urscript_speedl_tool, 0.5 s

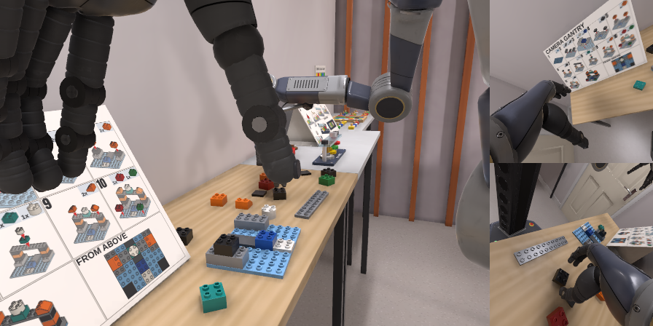R 72 241 755, 0 100 0, -2 0 -100, 55, tips 15 12 124, 23 81 125, 6 82 126, -10 41 66, -21 40 59. L -43 36 154, 0 100 0, 98 0 -20, 96, tips 15 12 123, 21 -106 124, 4 -106 125, -13 -107 122, -28 -104 102. Base. Camera 296, -1 26 97, 100 5 0

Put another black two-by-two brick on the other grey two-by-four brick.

speedl(in_tool([0.000, 0.001, 0.057, 0.00, 0.00, 0.00]), a=5) # right
rq_move(142) # right
set_thumb([0.000, 0.014, 0.000]) # right
set_index([0.000, -0.015, 0.000]) # right
set_middle([0.000, -0.015, 0.000]) # right
set_ring([0.000, 0.000, 0.000]) # right
set_little([0.000, 0.000, 0.000]) # right
speedl(in_tool([0.000, 0.000, 0.000, 0.00, 0.00, 0.00]), a=5) # left
rq_move(0) # left
set_thumb([0.000, 0.000, 0.000]) # left
set_index([0.000, 0.000, 0.000]) # left
set_middle([0.000, 0.000, 0.000]) # left
set_ring([0.000, 0.000, 0.000]) # left
set_little([0.000, 0.000, 0.000]) # left
set_base([0.000, 0.000, 0.000])
